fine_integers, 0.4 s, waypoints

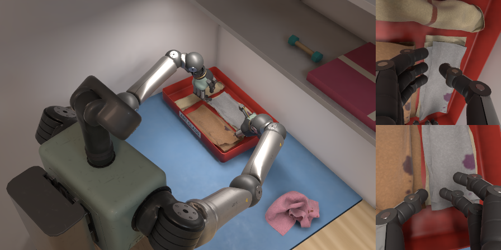R 762 53 56, 37 54 -75, 93 -22 30, 16, tips 0 -25 145, 23 30 147, 0 9 147, -23 30 147. L 791 275 95, 41 -4 -91, 91 -8 41, 15, tips 0 10 145, 23 -23 147, 0 -23 146, -23 -23 147. Base. Camera -284 -606 1349, 50 47 -73, 69 -73 1
76151,5306,5579,-20959,-18439,-10122,1583,0,-2450,14503,2303,2955,14693,0,902,14658,-2303,2972,14699,79113,27459,9450,20661,18880,4056,1539,0,1013,14525,2303,-2288,14655,0,-2295,14648,-2303,-2304,14662,0,0,0

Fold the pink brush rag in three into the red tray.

74528,5524,7531,-20941,-18439,-10113,1634,0,-2466,14499,2303,2960,14687,0,937,14672,-2303,3049,14755,79125,27485,9440,20669,18882,4059,1480,0,1000,14528,2303,-2243,14648,0,-2278,14680,-2303,-2315,14656,-3,-4,1
